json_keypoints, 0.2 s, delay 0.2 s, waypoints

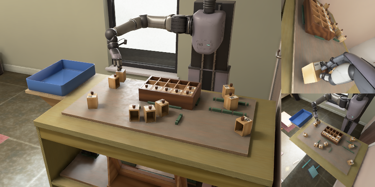R 318 -444 100, 0 0 -100, 76 64 0, 5, tips 13 31 105, 20 48 105, 6 50 105, -8 34 51. Base. Camera 1660 297 721, -81 -37 -46, -40 92 -3
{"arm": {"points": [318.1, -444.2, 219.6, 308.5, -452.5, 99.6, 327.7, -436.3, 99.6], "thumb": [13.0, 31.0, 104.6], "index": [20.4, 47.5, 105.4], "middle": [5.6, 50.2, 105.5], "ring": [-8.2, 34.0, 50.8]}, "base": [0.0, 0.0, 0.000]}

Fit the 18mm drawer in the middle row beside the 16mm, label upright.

{"arm": {"points": [323.3, -423.1, 304.1, 315.3, -429.5, 184.1, 330.5, -416.4, 184.1], "thumb": [14.7, 49.5, 97.1], "index": [18.0, 37.6, 101.6], "middle": [5.1, 39.9, 100.5], "ring": [-8.2, 34.0, 49.4]}, "base": [0.1, -0.2, 0.000]}
